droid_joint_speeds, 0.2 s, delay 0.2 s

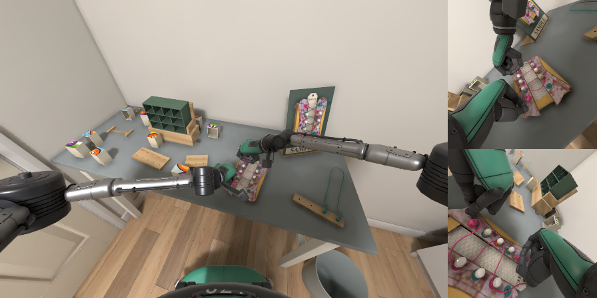R joints 79 43 -100 88 88 -29 -23, 541 -98 21, 13 -1 -99, 46 88 5, 0, tips 18 39 105, 20 50 107, 6 45 62, -10 43 56, -22 42 51. L joints 62 35 -90 114 21 -62 65, 419 -18 25, 6 -3 -100, -88 47 -7, 0, tips 8 -50 122, 18 -45 124, 6 -44 73, -10 -41 66, -22 -39 59. Torso joints 282. Base. Head 0 41. Camera 118 0 538, 69 0 -72, 0 -100 0

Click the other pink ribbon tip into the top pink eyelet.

[-0.04, -0.02, 0.00, -0.04, 0.01, 0.02, -0.04, 0.99, 0.000, 0.000, 0.000, 0.000, 0.000, 0.000, 0.000, 0.000, 0.000, 0.000, 0.000, 0.000, 0.000, 0.000, 0.000, 0.00, 0.00, 0.00, -0.01, 0.01, 0.00, 0.00, 1.00, 0.000, 0.000, 0.000, 0.000, 0.000, 0.000, 0.000, 0.000, 0.000, 0.000, 0.000, 0.000, 0.000, 0.000, 0.000, 0.000, 0.000, 0.000, 0.00, 0.00, 0.00]
